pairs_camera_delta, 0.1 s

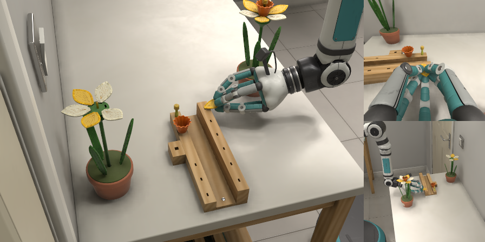R 91 -42 1003, -94 30 17, 21 11 97, 9, tips 0 -14 147, 13 -5 146, 9 12 147, -2 7 149, -9 -3 151. Base. Camera 704, 0 -74 -68

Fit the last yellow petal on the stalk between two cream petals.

position x=+0 y=+0 z=+0 grip=-9 thumb thumb_x=+0 thumb_y=+12 thumb_z=-6 index index_x=-14 index_y=+5 index_z=-9 middle middle_x=-10 middle_y=-13 middle_z=-10 ring ring_x=+7 ring_y=-13 ring_z=-13 little little_x=+20 little_y=+7 little_z=-16 | base forward=+0 left=+0 turn_left=+0.0
